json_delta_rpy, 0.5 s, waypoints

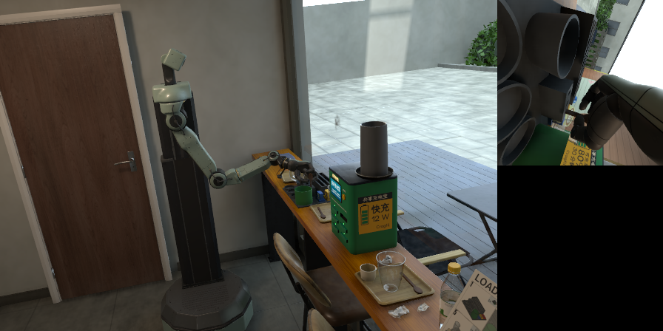R 300 657 91, 92 10 -38, -9 100 5, 6, tips 23 38 129, 24 74 131, 8 53 89, -13 49 80. Base. Camera 2286 30 881, -94 14 -31, 18 98 -11

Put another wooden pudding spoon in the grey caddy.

{"arm": {"position": {"x": -11.0, "y": -5.3, "z": 56.3}, "rotation": {"roll": -1.6, "pitch": 14.7, "yaw": -2.4}, "thumb": {"thumb_x": 0.1, "thumb_y": 0.6, "thumb_z": 0.0}, "index": {"index_x": 0.0, "index_y": 0.0, "index_z": -0.1}, "middle": {"middle_x": 0.0, "middle_y": 0.1, "middle_z": -0.2}, "ring": {"ring_x": 0.0, "ring_y": 0.0, "ring_z": 0.1}}, "base": {"forward": 0.3, "left": 0.0, "turn_left": 0.0}}
